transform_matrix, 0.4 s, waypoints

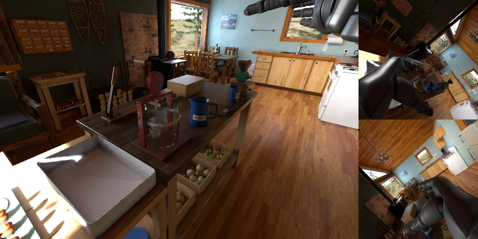R 365 -357 599, 100 3 -9, 5 -97 23, 96, tips 15 -12 123, 21 106 124, 4 106 125, -13 107 122, -28 104 102. L 402 104 517, 29 -95 -10, -95 -29 5, 96, tips 15 12 123, 21 -106 124, 4 -106 125, -13 -107 122, -28 -104 102. Base. Head -25 24. Camera 105 -45 553, 80 -39 -46, -42 -91 2
right matrix: 0.082 0.050 0.995 0.365 0.235 -0.971 0.030 -0.357 0.968 0.232 -0.091 0.599; gripper: 0.096; thumb: 0.015 -0.012 0.123; index: 0.021 0.106 0.124; middle: 0.004 0.106 0.125; ring: -0.013 0.107 0.122; little: -0.028 0.104 0.102
left matrix: 0.075 -0.954 0.289 0.402 -0.077 -0.295 -0.952 0.104 0.994 0.049 -0.096 0.517; gripper: 0.096; thumb: 0.015 0.012 0.123; index: 0.021 -0.106 0.124; middle: 0.004 -0.106 0.125; ring: -0.013 -0.107 0.122; little: -0.028 -0.104 0.102
base: 0.000 0.000 0.000
head: -0.440 0.426

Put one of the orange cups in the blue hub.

right matrix: 0.081 0.049 0.996 0.363 0.237 -0.971 0.028 -0.353 0.968 0.234 -0.090 0.601
left matrix: 0.074 -0.954 0.289 0.400 -0.076 -0.295 -0.953 0.109 0.994 0.048 -0.094 0.518
base: 0.000 0.001 0.001
